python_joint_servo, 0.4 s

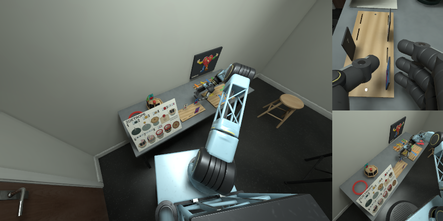R joints 35 70 8 61 23 94 -59, 715 -229 112, -30 75 -58, 93 37 0, 26, tips 0 -25 176, 30 24 178, 0 24 178, -30 23 178. Torso joints 556. Camera 12 192 918, 59 -8 -80, -14 -99 0
arm.servo_j([0.605, 1.229, 0.143, 1.066, 0.409, 1.642, -1.025])
arm.gripper.move(0.026)
arm.move_thumb(0.000, -0.025, 0.176)
arm.move_index(0.030, 0.024, 0.178)
arm.move_middle(0.000, 0.024, 0.178)
arm.move_ring(-0.030, 0.023, 0.178)
torso.move(0.556)

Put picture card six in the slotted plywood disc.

arm.servo_j([0.602, 1.266, 0.143, 1.046, 0.403, 1.625, -1.033])
arm.move_thumb(0.000, -0.026, 0.175)
